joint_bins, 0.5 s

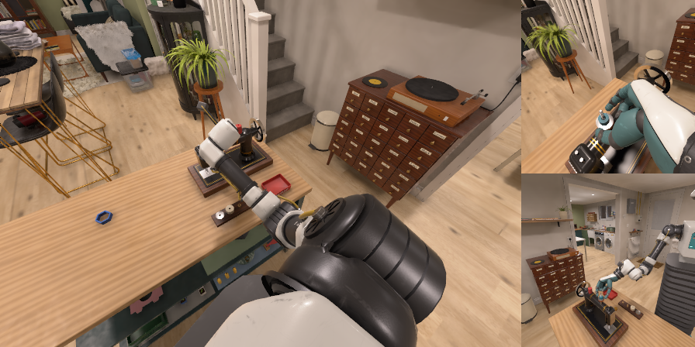R joints 21 19 91 -14 -67 97, 596 -430 234, 70 12 -71, 17 -99 -1, 21, tips 15 22 125, 15 72 125, 7 43 74, -10 40 66, -21 39 60. Torso joints 431. Base. Head -49 49. Camera 45 -63 731, 43 -50 -76, -76 -65 0

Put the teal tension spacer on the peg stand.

129 128 126 128 129 128 56 128 128 128 128 128 128 128 128 128 128 128 128 128 128 128 128 128 128 128 128 128
